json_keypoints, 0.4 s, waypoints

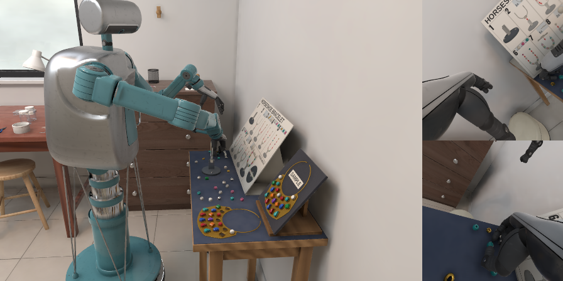R 506 93 0, 0 0 -100, 56 83 0, 8, tips 18 31 107, 18 64 108, 6 44 74. L 479 279 158, 0 0 -100, -100 0 0, 96, tips 15 12 123, 21 -106 124, 4 -106 125. Base. Camera 360 -1212 581, 8 93 -36, 100 -8 2
{"right": {"points": [506.5, 92.6, 120.2, 498.3, 81.6, 0.2, 513.7, 104.5, 0.2], "thumb": [17.8, 31.1, 106.7], "index": [17.7, 63.6, 108.2], "middle": [5.9, 43.9, 74.4]}, "left": {"points": [479.1, 278.8, 278.1, 421.4, 278.8, 158.0, 537.4, 278.8, 158.3], "thumb": [15.1, 12.0, 123.1], "index": [21.2, -105.6, 124.3], "middle": [4.1, -106.2, 125.3]}, "base": [0.0, 0.0, 0.000]}

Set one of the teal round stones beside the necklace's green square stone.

{"right": {"points": [506.7, 92.6, 119.4, 501.6, 83.9, -0.6, 512.8, 100.8, -0.6], "thumb": [17.8, 35.1, 106.7], "index": [19.1, 55.7, 108.3], "middle": [5.8, 44.0, 74.6]}}
